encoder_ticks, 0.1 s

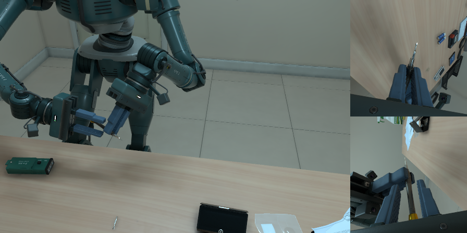R joints 66 10 -86 65 -25 31 -19, 524 171 127, 5 98 -19, 28 -19 -94, 28. L joints 24 26 -7 111 46 -85 79, 533 207 128, 57 -41 -71, 59 -40 70, 10. Torso joints 324. Camera 1139 472 631, -80 -14 -58, -17 99 0
2804,2167,1066,2788,1768,2400,1832,28,2319,2348,1965,3316,2576,1078,2949,10,324

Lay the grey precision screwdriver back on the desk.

2803,2167,1066,2788,1768,2399,1832,32,2319,2348,1966,3316,2577,1078,2949,0,324
